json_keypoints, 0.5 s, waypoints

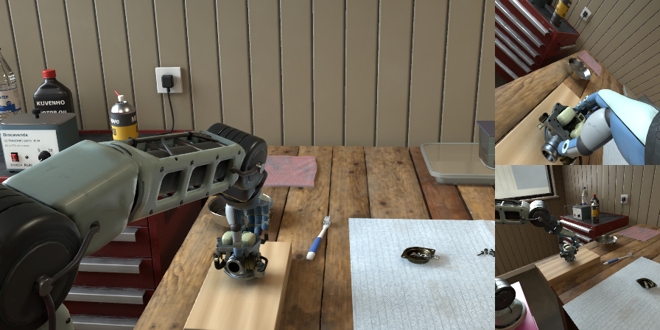R 623 -250 111, 0 -1 -100, 100 1 0, 56, tips 14 7 105, 18 74 106, 3 78 105, -10 73 102, -23 72 92. Camera -267 -422 561, 93 16 -33, 16 -99 -5
{"arm": {"points": [622.8, -248.7, 230.9, 585.2, -250.0, 110.7, 661.4, -249.1, 111.1], "thumb": [13.7, 7.3, 105.1], "index": [17.8, 74.5, 106.3], "middle": [3.1, 77.8, 105.3], "ring": [-10.2, 73.0, 102.4], "little": [-23.4, 72.5, 91.7]}}

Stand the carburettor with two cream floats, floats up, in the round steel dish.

{"arm": {"points": [622.5, -248.8, 255.2, 592.1, -250.0, 135.1, 653.8, -249.3, 135.3], "thumb": [14.2, 33.2, 100.9], "index": [17.4, 62.2, 106.0], "middle": [3.9, 64.1, 103.9], "ring": [-10.2, 70.0, 102.4], "little": [-23.5, 72.7, 91.5]}}
